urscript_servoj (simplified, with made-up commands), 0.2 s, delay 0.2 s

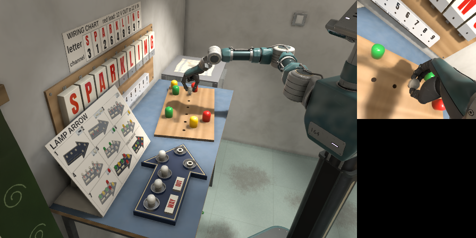R joints 93 127 -95 97 77 -51 17, 227 -695 116, 1 0 -100, 73 -68 1, 19, tips 15 30 124, 25 63 125, 6 64 125, -10 42 56, -22 42 51. Torso joints 701. Base. Camera 840 417 758, -37 -75 -55, -90 43 3
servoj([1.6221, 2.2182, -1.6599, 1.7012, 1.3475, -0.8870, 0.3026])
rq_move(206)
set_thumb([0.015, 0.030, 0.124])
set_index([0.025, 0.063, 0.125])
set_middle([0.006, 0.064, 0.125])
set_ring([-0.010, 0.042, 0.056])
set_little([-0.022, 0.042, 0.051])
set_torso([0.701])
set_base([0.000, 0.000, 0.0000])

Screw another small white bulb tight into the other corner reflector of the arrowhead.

servoj([1.6609, 2.2004, -1.6727, 1.8432, 1.6084, -0.9046, -0.1695])
rq_move(245)
set_thumb([0.017, 0.049, 0.118])
set_index([0.022, 0.052, 0.122])
set_middle([0.006, 0.054, 0.121])
set_ring([-0.010, 0.043, 0.056])
set_base([0.000, 0.000, 0.0002])
